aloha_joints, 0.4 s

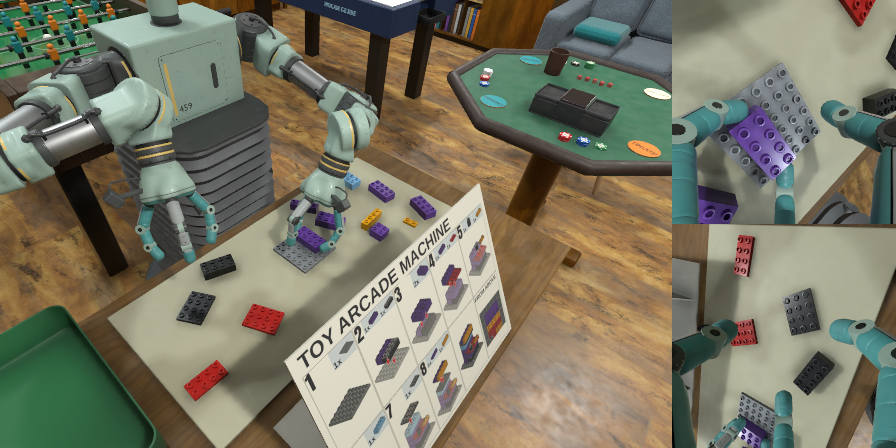R joints 97 58 -80 134 -153 127 47, 463 -295 127, 48 -19 -86, -80 30 -51, 88, tips 0 -52 147, 45 25 147, -45 25 147. L joints 71 10 -57 83 -134 105 -58, 541 -79 45, 1 -52 -86, 1 -86 52, 71, tips 0 44 146, 38 -21 147, -38 -21 147. Torso joints 245. Base. Camera 957 -500 656, -45 56 -69, 75 66 5
[1.235, 0.183, -1.000, 1.453, -2.335, 1.829, -1.013, 0.50, 0.000, 0.044, 0.146, 0.038, -0.021, 0.147, -0.038, -0.021, 0.147, 1.697, 1.010, -1.401, 2.337, -2.670, 2.221, 0.825, 0.62, 0.000, -0.052, 0.147, 0.045, 0.025, 0.147, -0.045, 0.025, 0.147, 0.245, 0.000, 0.000, 0.000]

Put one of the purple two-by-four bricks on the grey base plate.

[1.234, 0.184, -0.999, 1.451, -2.335, 1.829, -1.014, 0.60, 0.000, 0.052, 0.146, 0.043, -0.029, 0.147, -0.042, -0.028, 0.146, 1.697, 1.009, -1.401, 2.337, -2.670, 2.221, 0.825, 0.62, 0.000, -0.052, 0.147, 0.045, 0.026, 0.147, -0.045, 0.026, 0.147, 0.245, 0.000, 0.000, 0.000]
